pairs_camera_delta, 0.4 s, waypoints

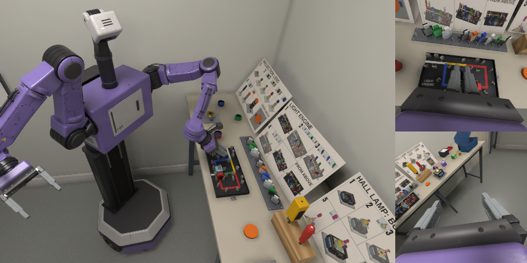R -458 204 736, 72 69 4, -57 63 -54, 94. L 122 97 1173, 68 49 54, 8 69 -72, 11. Base. Camera 1000, 5 -73 -69

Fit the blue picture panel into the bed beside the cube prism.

R: position x=+0 y=+0 z=+0 | L: position x=-19 y=+28 z=+21 rotation rx=+0.2 ry=-3.3 rz=-3.1 grip=-11 | base forward=+0 left=+0 turn_left=+0.0
